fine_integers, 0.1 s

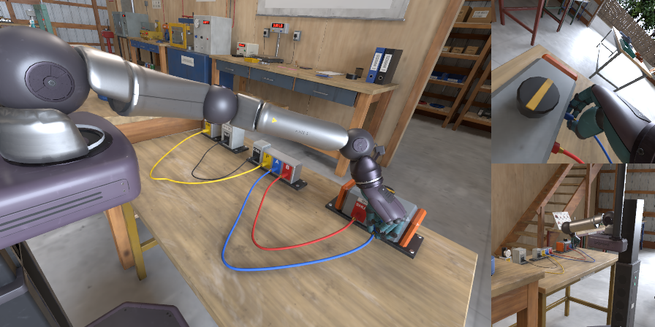R 599 -374 46, 6 0 -100, -2 -100 0, 7, tips 10 33 124, 25 55 125, 6 53 126, -10 42 56, -22 41 51. Base. Camera 32 -432 460, 62 61 -49, 73 -68 9
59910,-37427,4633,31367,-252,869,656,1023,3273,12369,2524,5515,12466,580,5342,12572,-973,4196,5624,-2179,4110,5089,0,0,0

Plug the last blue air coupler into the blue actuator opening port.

61985,-36839,4826,31359,59,1208,0,1900,6764,10779,2041,4026,11773,454,3542,11536,-982,4213,5608,-2146,4112,5080,1,0,0
